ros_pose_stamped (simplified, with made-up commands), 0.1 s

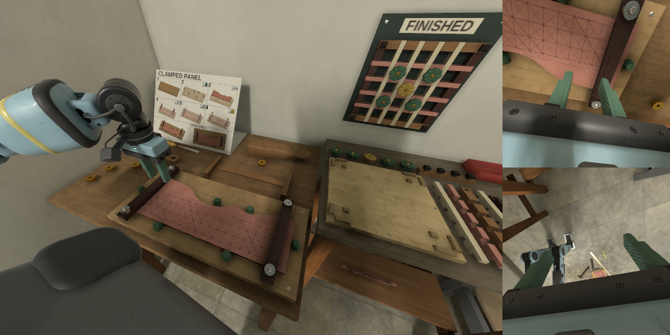R 379 -399 955, 0 1 -100, 1 -100 -1, 110. L 390 433 902, -1 0 -100, -13 99 0, 42. Base. Head 29 41. Camera 215 40 1230, 66 36 -66, 48 -88 0
right_pose: {position: {x: 0.3792, y: -0.3991, z: 0.9549}, orientation: {x: -1.000, y: -0.005, z: -0.001, w: 0.003}}
right_gripper: {position: 0.1100}
left_pose: {position: {x: 0.3902, y: 0.4329, z: 0.9018}, orientation: {x: 0.066, y: -0.998, z: 0.001, w: 0.003}}
left_gripper: {position: 0.0416}
base: {forward: 0.0000, left: 0.0000, turn_left: 0.000}
head: {pan: 0.498, tilt: 0.720}

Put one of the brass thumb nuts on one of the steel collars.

right_pose: {position: {x: 0.3789, y: -0.3991, z: 0.9547}, orientation: {x: -1.000, y: -0.006, z: -0.001, w: 0.003}}
left_pose: {position: {x: 0.3893, y: 0.4871, z: 0.9017}, orientation: {x: 0.066, y: -0.998, z: -0.002, w: 0.003}}
base: {forward: 0.0000, left: 0.0002, turn_left: 0.000}
